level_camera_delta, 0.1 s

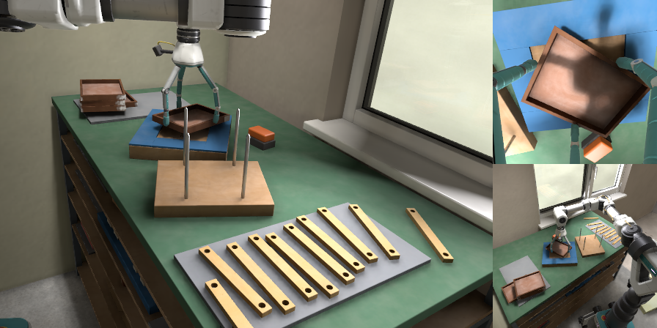R -135 405 1105, -1 100 0, 61 0 79, 142, tips 0 -72 201, 68 39 200, -71 41 199. Base. Camera 1290, 4 44 90, 100 -8 0

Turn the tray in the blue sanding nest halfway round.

R500500497500475500485t502502500i477497502m525494503 B500500500
